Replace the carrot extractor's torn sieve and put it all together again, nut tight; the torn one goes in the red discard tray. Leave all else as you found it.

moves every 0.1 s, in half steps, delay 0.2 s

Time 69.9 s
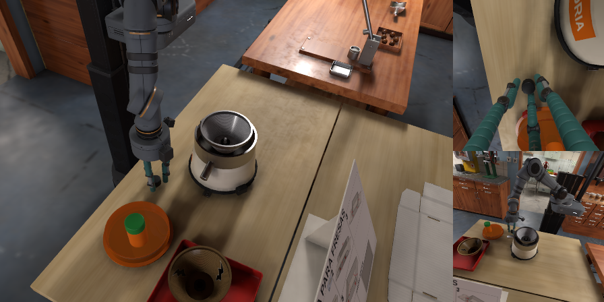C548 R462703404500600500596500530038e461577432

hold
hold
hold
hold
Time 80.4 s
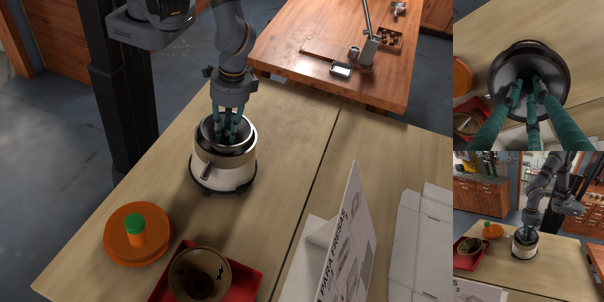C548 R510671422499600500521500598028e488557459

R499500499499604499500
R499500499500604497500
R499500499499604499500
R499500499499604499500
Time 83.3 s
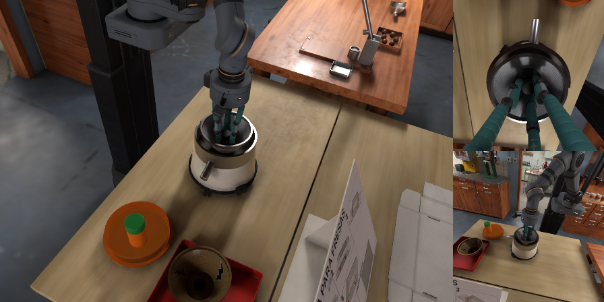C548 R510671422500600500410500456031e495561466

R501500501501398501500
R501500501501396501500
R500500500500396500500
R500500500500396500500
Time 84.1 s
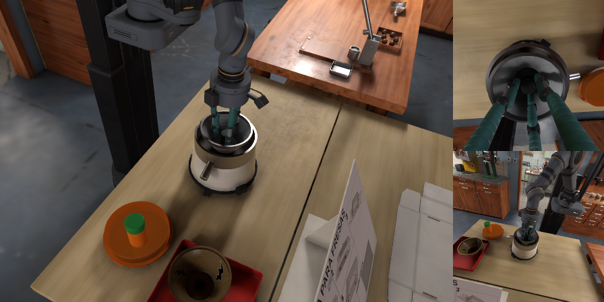C548 R510671421500600500533500406039e493559463

R500500500500396500500
R500500500500396500500
R500500500500396500500
R500500500501396501500
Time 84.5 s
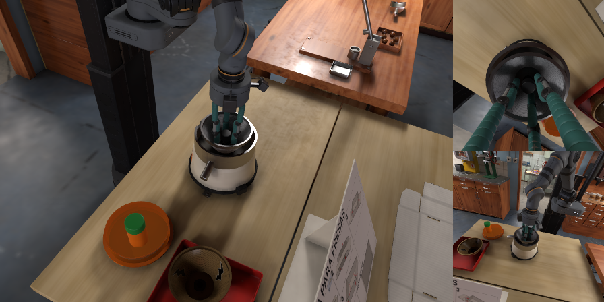C548 R510671421500600500591500458039e492558462

R500500500501396501500
R500500500500396500500
R500500500500396500500
R500500500500396500500
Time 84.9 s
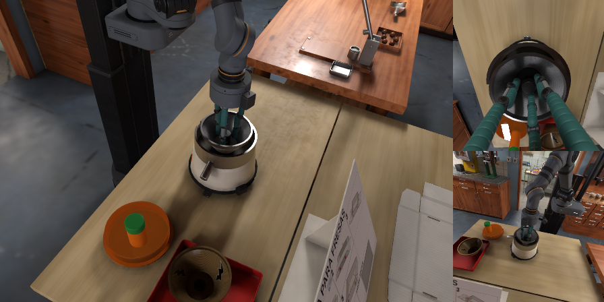C548 R510671421500600500593500536039e490557460

R500500500501396501500
R500500500500396503500
R500500500499396501500
R501500501500396500500
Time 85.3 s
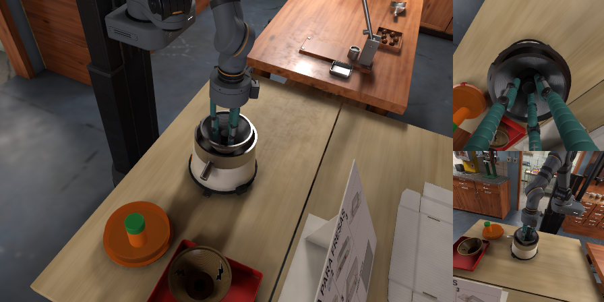C548 R510671421499600500539500592039e489557459

R500500500501396501500
R500500500501396501500
R500500500500396500500
R500500500500396500500
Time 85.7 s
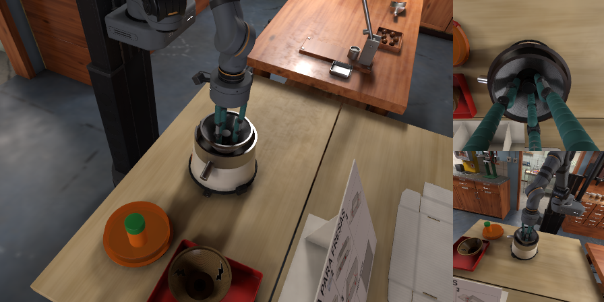C548 R510671421499600500461500592039e487557458

R500500500500396500500
R500500500500404500461
R500500500500448500500
R500500500500498500500
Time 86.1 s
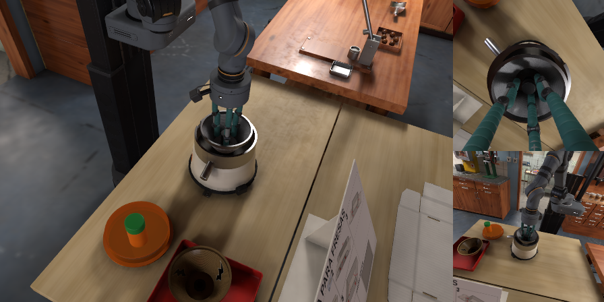C548 R510671421500600500407500537039e485557457

R501500501500550500500
R500500500500588500500
R499500499500602500500
R499500499500606500500
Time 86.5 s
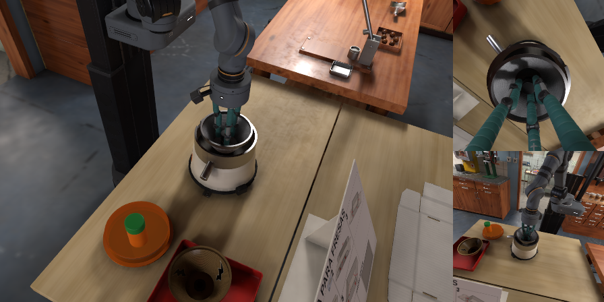C548 R510671422500600500412500548029e485557457

R499500499501606499500
R499500499500604497500
R499500499500604497500
R499500499500604497500
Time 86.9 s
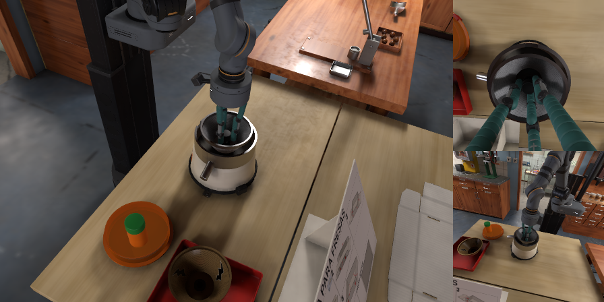C548 R510671422499600500473500596028e487557458

R499502499500604497500
R499502499500606497500
R499502499500606497500
R499502499500604497500
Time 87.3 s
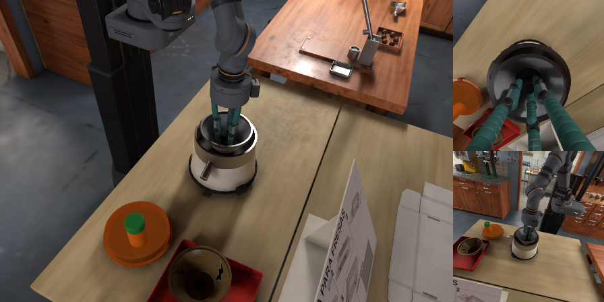C548 R510671422499600500550500587028e489557459

R499502499499604499500
R499502499499604499500
R499502499499604499500
R499502499499604499500
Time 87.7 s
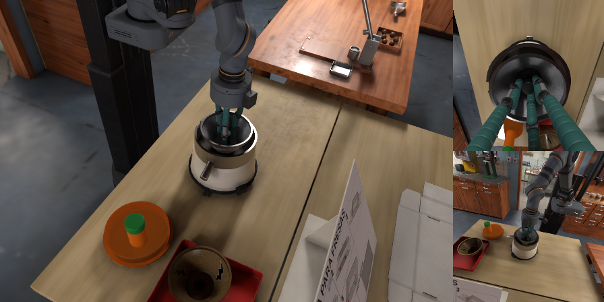C548 R510671422499600500597501524028e491557460

R499502499499604499500
R499502499497606497500
R499502499497604497500
R499502499499604499500
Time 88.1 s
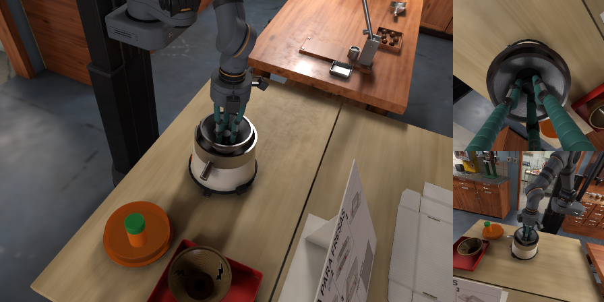C548 R510671422499600501585501447028e492558462

R499502499499604499500
R499502499499604499500
R497502497499606499500
R497500497499606499500
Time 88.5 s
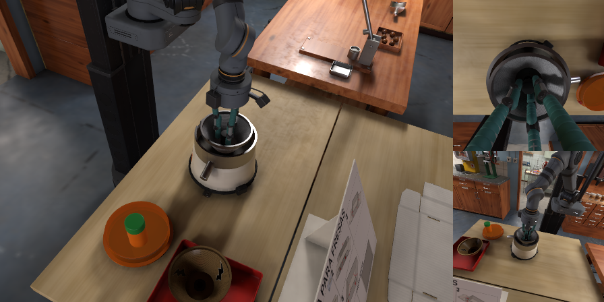C548 R510671422500600501522501402028e493559463

R497500497499604499500
R497500497499604499500
R497500497500604500500
R497500497500596500500
